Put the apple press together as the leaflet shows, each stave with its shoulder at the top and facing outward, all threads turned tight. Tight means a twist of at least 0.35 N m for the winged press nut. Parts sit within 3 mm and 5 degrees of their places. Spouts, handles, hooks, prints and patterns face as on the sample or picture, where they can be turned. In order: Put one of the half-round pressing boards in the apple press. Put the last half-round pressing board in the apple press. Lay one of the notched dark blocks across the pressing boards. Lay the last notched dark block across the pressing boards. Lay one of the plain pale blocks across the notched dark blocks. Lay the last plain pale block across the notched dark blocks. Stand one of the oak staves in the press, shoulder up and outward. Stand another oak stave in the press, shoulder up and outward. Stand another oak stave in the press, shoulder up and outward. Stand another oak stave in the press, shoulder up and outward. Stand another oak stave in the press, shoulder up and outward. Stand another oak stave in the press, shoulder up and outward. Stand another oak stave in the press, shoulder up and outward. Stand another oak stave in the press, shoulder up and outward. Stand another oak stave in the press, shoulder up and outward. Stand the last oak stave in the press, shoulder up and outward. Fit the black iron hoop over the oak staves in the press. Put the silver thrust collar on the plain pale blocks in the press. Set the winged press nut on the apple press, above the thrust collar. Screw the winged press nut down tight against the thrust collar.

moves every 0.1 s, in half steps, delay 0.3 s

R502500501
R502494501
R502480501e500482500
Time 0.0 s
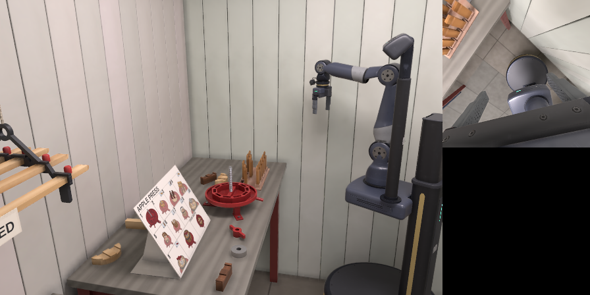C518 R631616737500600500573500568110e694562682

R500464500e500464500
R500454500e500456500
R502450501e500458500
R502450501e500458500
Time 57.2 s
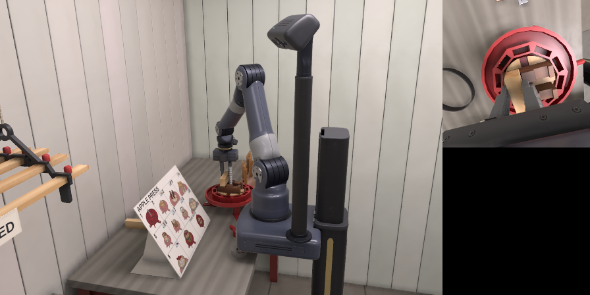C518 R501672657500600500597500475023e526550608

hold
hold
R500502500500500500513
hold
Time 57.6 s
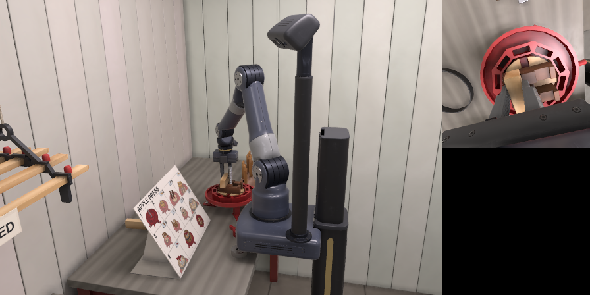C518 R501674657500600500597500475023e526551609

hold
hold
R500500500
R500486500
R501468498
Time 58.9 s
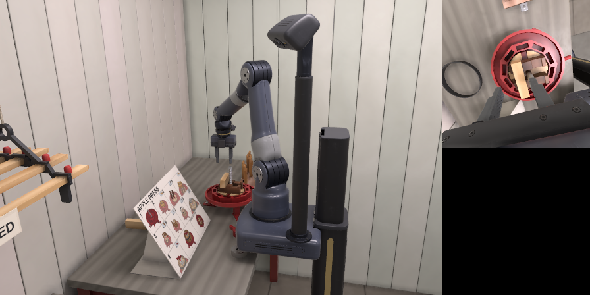C518 R498653657500600500598500479050e531546596

R381528471499452502500
R381528471499452502500
R382528472499452502500
R382528472499452502500
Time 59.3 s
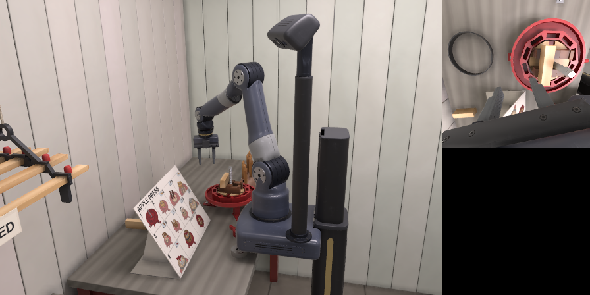C518 R476654651501600500600499509050e522548599

R379528471499450502500
R384530468499452502500
R391536460499452502500
R398542452501452503500
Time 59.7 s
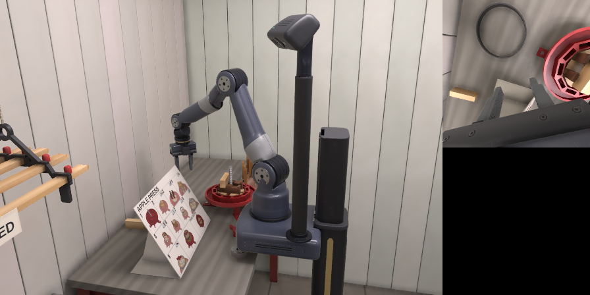C518 R451659645501600500590500544050e507554603

R409550439501454503500
R420558428500456500500
R424562423500456500500
R426562424499456502500
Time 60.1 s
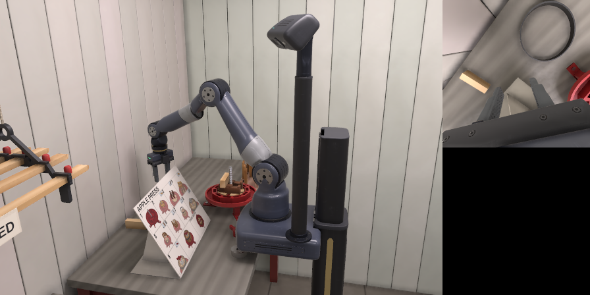C518 R427666637500600500568500573050e491564603

R429562427499456502500
R435562434499460502500
R452562451499472502500
R474558471499484502500
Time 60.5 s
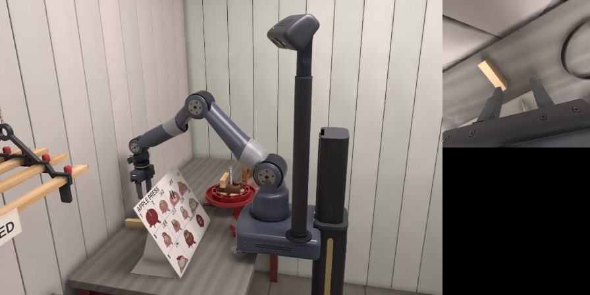C518 R410679621500600500540500592050e477575598

R490542488
R498526495500498500500
R500514500
R502508501
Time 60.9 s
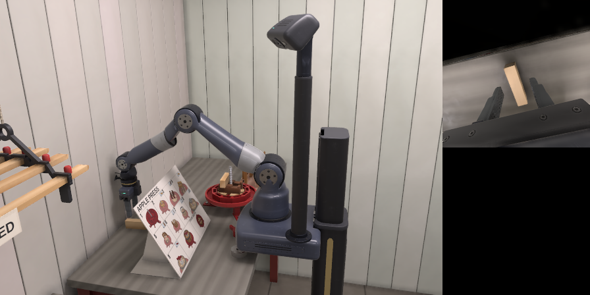C518 R399692610500600500519500598050e467586594

hold
hold
hold
hold
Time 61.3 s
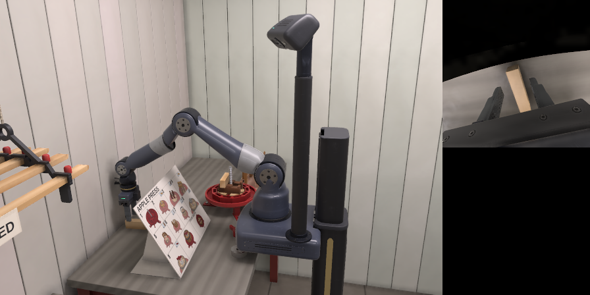C518 R398696609500600500518500598050e465588594

hold
hold
R502502501
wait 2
R499508502
R497516501
R497524501
R498528499
R500528500
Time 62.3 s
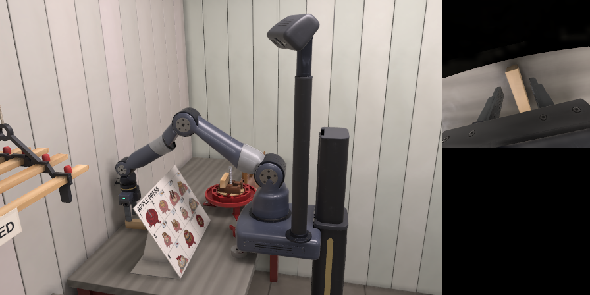C518 R398696609500600500518500598050e465589594

R500520500
R502510501
hold
R502502501
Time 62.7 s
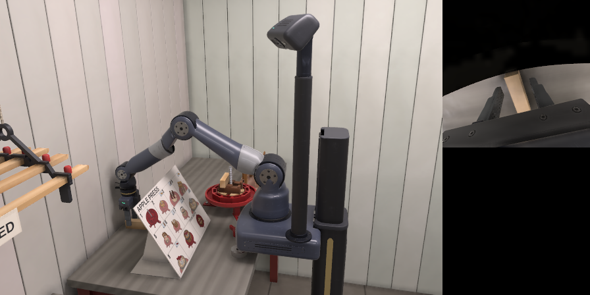C518 R398702609500600500518500598050e463592594

R500502500500500500461
hold
hold
hold
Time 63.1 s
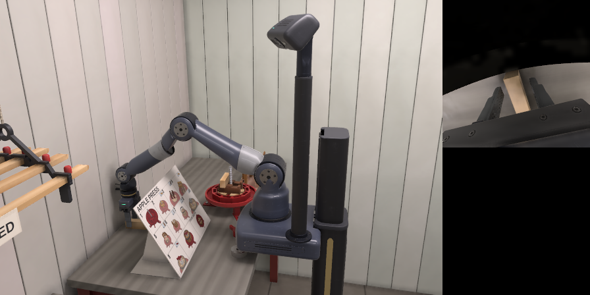C518 R398703609500600500518500598050e463593595

hold
hold
hold
hold
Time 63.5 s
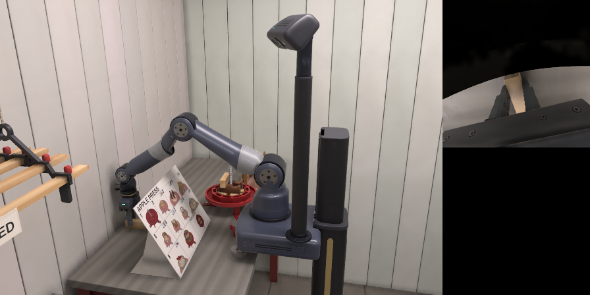C518 R398703609500600500518500598024e463593594

R504494501
R506484506500504500500
R516466525500510500500
R530452545500518500500
R546442568500526500500
R557438584500534500500
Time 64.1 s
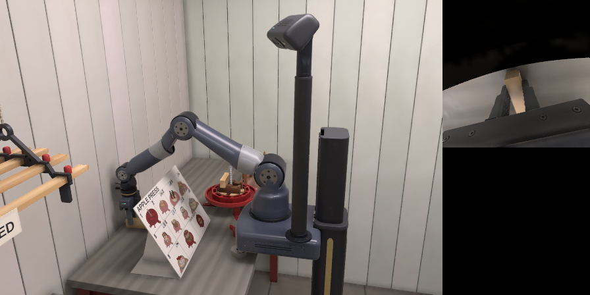C518 R398701610500600500519500598023e464592595

R564436594500538500500
R564438594500538500500
R562440593501538498500
R563440589501538498500
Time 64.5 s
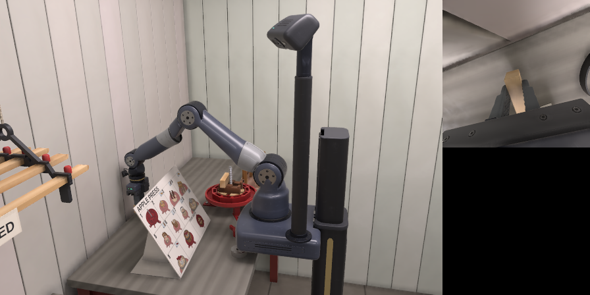C518 R407690623500600500537500593023e472581601

R568440582500538500500
R578442573500538500500
R590450546501538498500
R604456523501538498500
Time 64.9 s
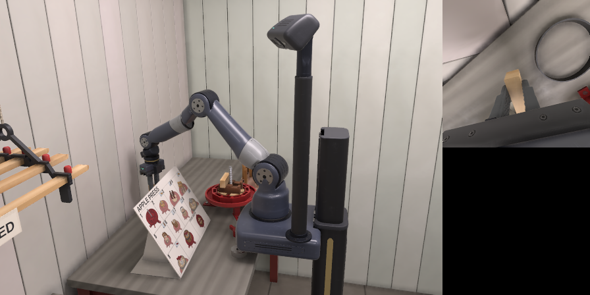C518 R420676643500600500562500578023e483573609

R616458508500538500500
R621460500498538499500
R623462496499540497500
R623462496501540498500
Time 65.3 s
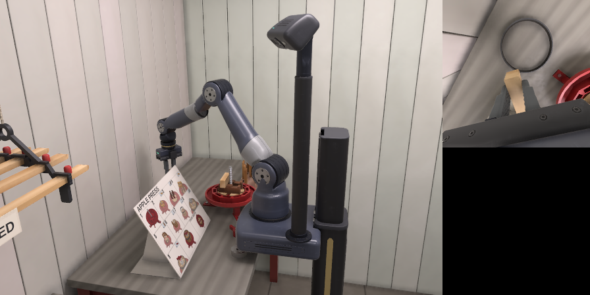C518 R440664654500600500582500557023e497562610

R623462496501540498500
R622460498498538499500
R622462498498538499500
R625462496501540498500
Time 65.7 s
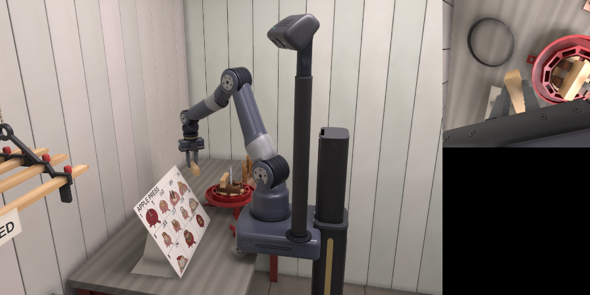C518 R466656654500600500595500531023e516551604

R620462497501538498500
R618466498499538497500
R601486498499532497500
R577512500501526498500
